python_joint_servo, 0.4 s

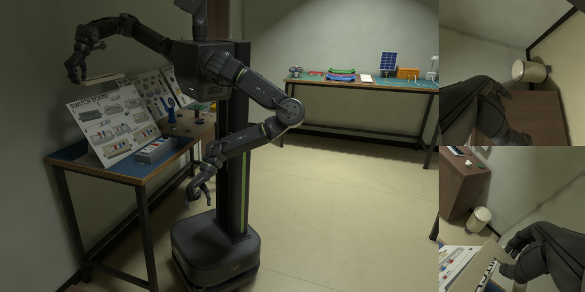R joints 132 49 -125 108 106 -46 14, 527 -155 345, 1 -1 -100, 78 62 0, 15, tips 13 25 104, 20 53 105, 6 53 105, -9 36 47, -18 35 43. L joints -53 53 -4 129 -26 -51 45, 261 378 -28, 9 50 -86, -98 18 0, 43, tips 12 -1 104, 13 -77 105, 6 -37 62, -8 -34 55, -18 -33 50. Torso joints 754. Base. Camera 605 1152 567, -45 -80 -40, -87 49 -1
right.servo_j([2.311, 0.850, -2.174, 1.876, 1.852, -0.799, 0.247])
right.gripper.move(0.015)
right.move_thumb(0.013, 0.025, 0.104)
right.move_index(0.020, 0.053, 0.105)
right.move_middle(0.006, 0.053, 0.105)
right.move_ring(-0.009, 0.036, 0.047)
right.move_little(-0.018, 0.035, 0.043)
left.servo_j([-0.933, 0.928, -0.067, 2.244, -0.452, -0.893, 0.791])
left.gripper.move(0.043)
left.move_thumb(0.012, -0.001, 0.104)
left.move_index(0.013, -0.077, 0.105)
left.move_middle(0.006, -0.037, 0.062)
left.move_ring(-0.008, -0.034, 0.055)
left.move_little(-0.018, -0.033, 0.050)
torso.move(0.754)
base.move(0.000, 0.000, 0.000)

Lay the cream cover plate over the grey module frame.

right.servo_j([2.309, 0.745, -2.171, 2.185, 1.491, -0.736, 0.815])
right.gripper.move(0.000)
right.move_thumb(0.015, 0.042, 0.098)
right.move_index(0.019, 0.045, 0.102)
right.move_middle(0.005, 0.045, 0.102)
right.move_ring(-0.009, 0.036, 0.046)
left.servo_j([-0.931, 0.927, -0.068, 2.242, -0.453, -0.892, 0.791])
left.move_index(0.013, -0.078, 0.105)
left.move_middle(0.006, -0.037, 0.061)
